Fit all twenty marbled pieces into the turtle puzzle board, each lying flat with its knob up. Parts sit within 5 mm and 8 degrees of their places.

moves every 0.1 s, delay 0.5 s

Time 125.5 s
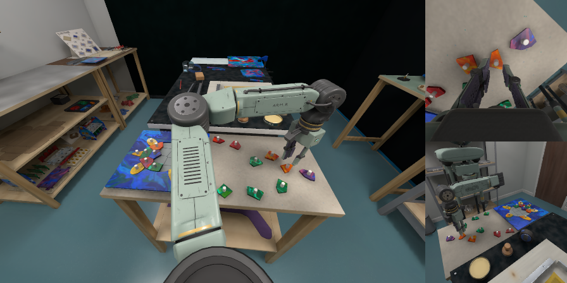C542 R578606347499600500544500410027e489552332

hold
R500504500
R500508500
R500515500e499503501
R500519500
R500516500
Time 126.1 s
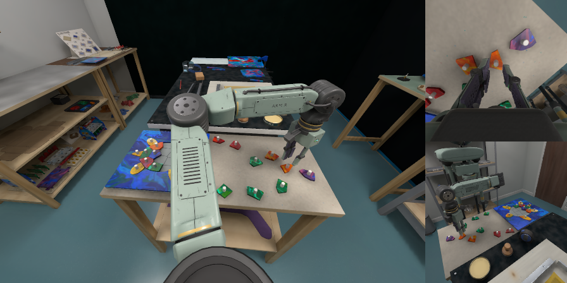C542 R578606347500600500544500410027e489552332

R500511500500500500481
R500505500
R500502500
hold
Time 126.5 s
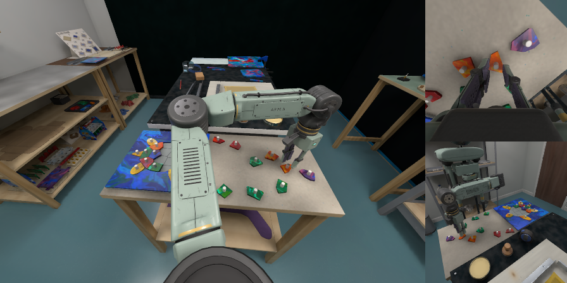C542 R578612347500600500544500410027e488554333

hold
hold
hold
R500500500500500500497
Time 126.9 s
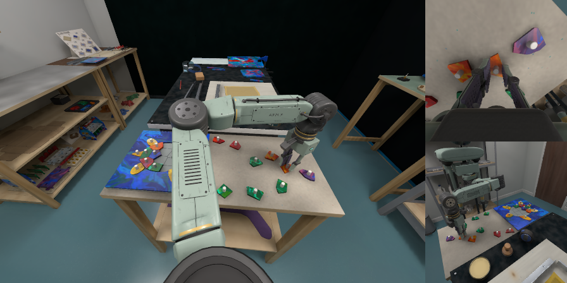C542 R578615347500600500544500410017e488556333

hold
hold
hold
hold
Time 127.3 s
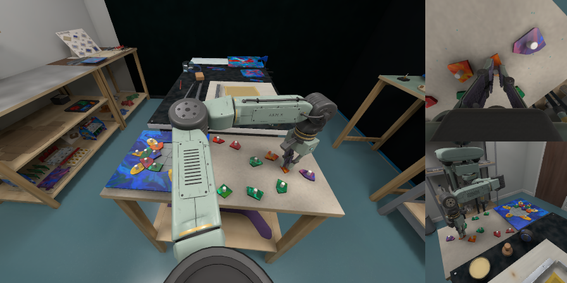C542 R578615347500600500544500410010e488556333

hold
R500497500
R499493500
R496483500
R489475500500501500500
R473476499500503500500e476487490
R458483499500504500500e461491486
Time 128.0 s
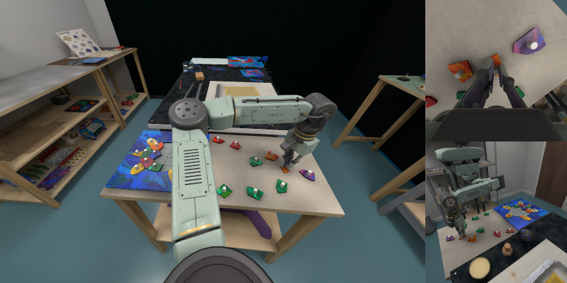C542 R578615347500600500544500410010e488556333

R444490499500505500500e449499482
R437495499500505500500e444505478
R434499499499505500500e443507473
R435500499499506500500e447509470
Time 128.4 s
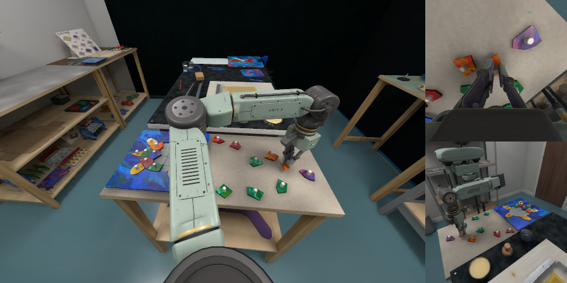C542 R572606347500600500542500409010e483552331

R433501499500506501500e448512466
R434500499500506501500e453511463
R435500500499506501500e457512461
R433500500499506501500e459511457
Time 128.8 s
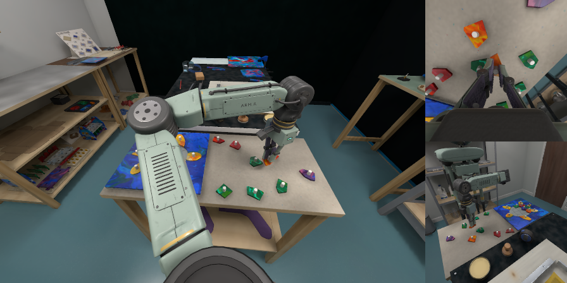C542 R550603347501600501536500407010e460553321

R435500499500506501500e465497452
R433500499500506501500e469496450
R433500499500506501500e474504454
R434501500500505500500e480497454
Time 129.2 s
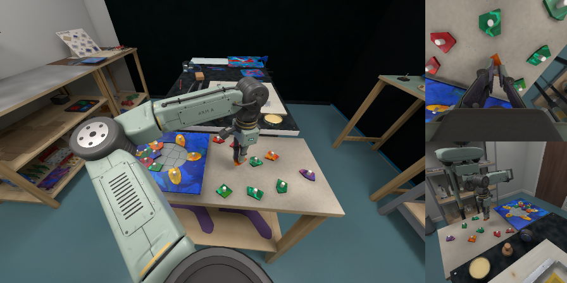C542 R521603346501600501528500404010e438558305

R437501500499505500500e484495457
R440500499500505501500e488501465
R452502499500505501500e491507475
R463502500500504501500e494506483
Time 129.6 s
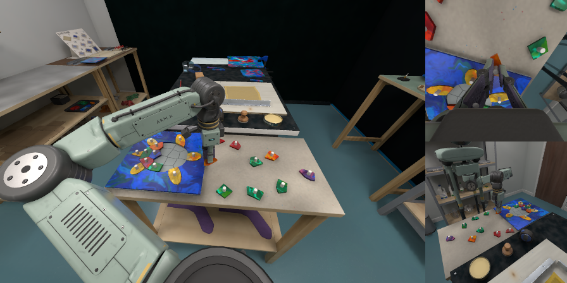C542 R493603346501600500519500402010e424559285

R479502500
R490502500
hold
hold
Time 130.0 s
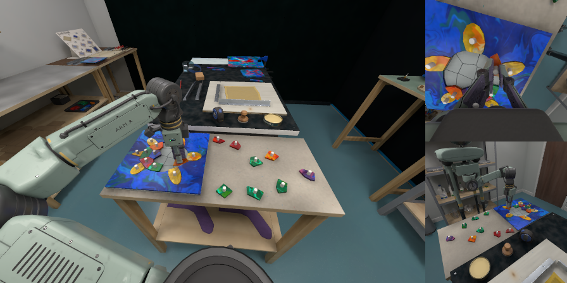C542 R466604346501600500512500401010e419560269

hold
hold
hold
hold
